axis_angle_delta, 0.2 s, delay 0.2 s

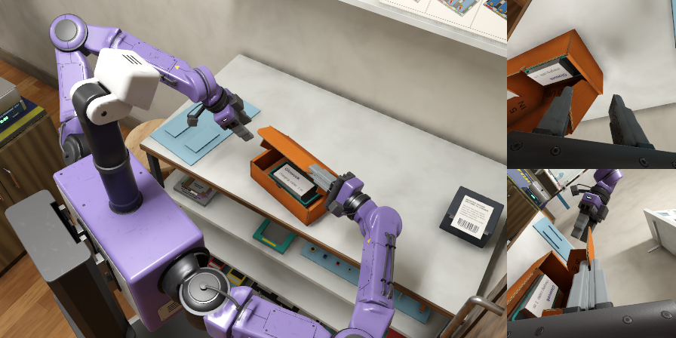R 478 -125 201, -3 100 0, 39 1 92, 2. L 465 125 162, 48 -28 -83, 55 83 3, 50. Base. Camera -122 -623 1131, 40 49 -77, 77 -63 0

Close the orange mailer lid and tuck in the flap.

right position: -0.3 0.0 -1.3; rotation: 0.03 -1.00 0.00 20.5; gripper: 0.3
left position: 1.0 2.0 1.4; rotation: 0.19 0.13 -0.97 20.2
base: 0.0 0.0 0.0
